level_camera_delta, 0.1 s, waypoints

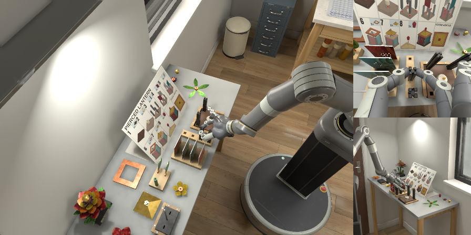R 96 1167 688, -64 68 35, 45 -4 89, 10, tips 0 -18 175, 30 115 166, 0 16 178, -30 116 164. Base. Camera 2154, -3 84 55, 100 3 0

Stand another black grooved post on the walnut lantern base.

R500500500500499500490t500529485i500495503m500455472r500494504 B500500500
